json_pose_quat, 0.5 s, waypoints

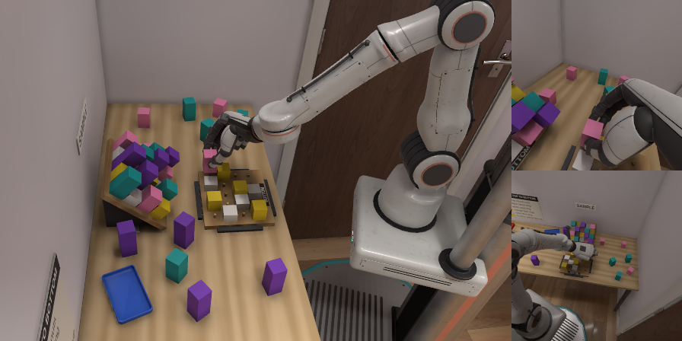R 599 1 96, 40 11 -91, 36 -93 5, 30, tips 21 40 176, 34 91 178, 8 91 178, -14 60 80, -31 59 73. Base. Camera 381 932 892, 8 -75 -66, -97 -20 12
{"arm": {"position": [0.599, 0.001, 0.096], "rotation": [0.016, -0.960, -0.183, -0.213], "gripper": 0.030, "thumb": [0.021, 0.040, 0.176], "index": [0.034, 0.091, 0.178], "middle": [0.008, 0.091, 0.178], "ring": [-0.014, 0.060, 0.080], "little": [-0.031, 0.059, 0.073]}, "base": [0.000, 0.000, 0.000]}

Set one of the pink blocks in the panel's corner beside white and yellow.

{"arm": {"position": [0.598, 0.003, 0.063], "gripper": 0.017, "thumb": [0.021, 0.039, 0.176], "index": [0.034, 0.092, 0.178], "middle": [0.008, 0.092, 0.178], "ring": [-0.014, 0.061, 0.079]}}
